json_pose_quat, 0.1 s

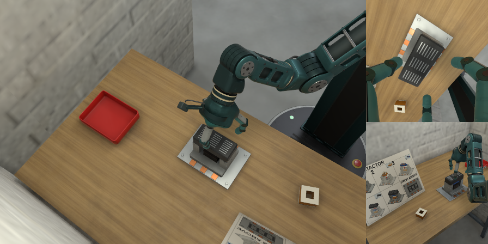R 538 -215 161, -1 0 -100, -99 -14 1, 95, tips 0 -56 152, 48 28 153, -48 28 153. Base. Camera 882 36 1047, -30 -34 -89, -68 73 -5
{"arm": {"position": [0.538, -0.215, 0.161], "rotation": [0.002, 0.756, -0.654, -0.002], "gripper": 0.095, "thumb": [0.000, -0.056, 0.152], "index": [0.048, 0.028, 0.153], "middle": [-0.048, 0.028, 0.153]}, "base": [0.000, 0.000, 0.000]}

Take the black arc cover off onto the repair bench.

{"arm": {"position": [0.540, -0.211, 0.128], "rotation": [-0.003, 0.756, -0.654, 0.001], "index": [0.049, 0.028, 0.152], "middle": [-0.049, 0.028, 0.152]}}
